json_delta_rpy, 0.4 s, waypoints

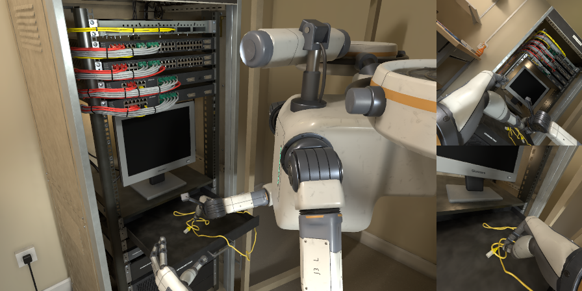R 347 -280 72, 41 -25 -88, -10 -97 23, 0, tips 15 39 125, 17 52 126, 6 45 63, -10 43 56, -22 41 51. L 336 75 216, -12 -99 10, -93 7 -37, 96, tips 15 12 123, 21 -106 124, 4 -106 125, -13 -107 122, -28 -104 102. Camera 209 699 765, 5 -93 -38, -100 -6 0

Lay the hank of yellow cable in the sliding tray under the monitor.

{"right": {"position": {"x": -2.1, "y": 10.0, "z": -25.0}, "rotation": {"roll": 2.1, "pitch": 2.8, "yaw": 0.0}, "thumb": {"thumb_x": 3.1, "thumb_y": 27.2, "thumb_z": -12.5}, "index": {"index_x": 5.4, "index_y": -28.3, "index_z": -14.4}, "middle": {"middle_x": 0.0, "middle_y": -0.8, "middle_z": 0.6}, "ring": {"ring_x": -0.5, "ring_y": -0.5, "ring_z": 0.3}, "little": {"little_x": 0.7, "little_y": -0.9, "little_z": 0.8}}, "left": {"position": {"x": 0.1, "y": -0.1, "z": 0.0}}}
